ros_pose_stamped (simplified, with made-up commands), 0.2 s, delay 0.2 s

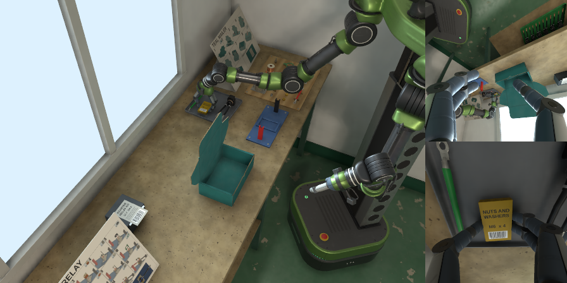R 694 -433 824, 6 10 -99, -81 58 1, 45, tips 0 -30 145, 12 33 146, -12 32 146. L 423 329 1085, 21 -47 -85, 96 26 9, 59, tips 0 38 146, 12 -37 146, -12 -38 147. Base. Camera 972 1053 2243, -14 -65 -75, -98 21 0
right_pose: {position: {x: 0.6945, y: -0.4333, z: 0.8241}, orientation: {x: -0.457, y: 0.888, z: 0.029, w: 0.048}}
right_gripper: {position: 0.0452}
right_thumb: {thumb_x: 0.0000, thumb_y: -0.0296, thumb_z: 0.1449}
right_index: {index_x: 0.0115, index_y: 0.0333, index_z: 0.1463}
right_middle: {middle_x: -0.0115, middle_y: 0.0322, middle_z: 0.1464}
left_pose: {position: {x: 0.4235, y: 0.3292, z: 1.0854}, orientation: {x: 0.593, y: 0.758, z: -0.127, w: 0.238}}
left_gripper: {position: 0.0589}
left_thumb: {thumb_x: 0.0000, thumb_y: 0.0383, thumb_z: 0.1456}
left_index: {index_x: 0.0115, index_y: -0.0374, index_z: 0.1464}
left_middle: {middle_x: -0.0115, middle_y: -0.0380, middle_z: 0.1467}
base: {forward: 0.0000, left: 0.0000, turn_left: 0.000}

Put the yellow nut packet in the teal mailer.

right_pose: {position: {x: 0.6952, y: -0.4334, z: 0.8699}, orientation: {x: -0.457, y: 0.888, z: 0.028, w: 0.050}}
right_gripper: {position: 0.0303}
right_thumb: {thumb_x: 0.0000, thumb_y: -0.0225, thumb_z: 0.1435}
right_index: {index_x: 0.0115, index_y: 0.0288, index_z: 0.1451}
right_middle: {middle_x: -0.0115, middle_y: 0.0224, middle_z: 0.1445}
left_pose: {position: {x: 0.4236, y: 0.3291, z: 1.0854}, orientation: {x: 0.593, y: 0.758, z: -0.127, w: 0.239}}
left_gripper: {position: 0.0592}
left_thumb: {thumb_x: 0.0000, thumb_y: 0.0385, thumb_z: 0.1456}
left_index: {index_x: 0.0115, index_y: -0.0374, index_z: 0.1467}
left_middle: {middle_x: -0.0115, middle_y: -0.0380, middle_z: 0.1468}
base: {forward: 0.0000, left: 0.0004, turn_left: 0.000}
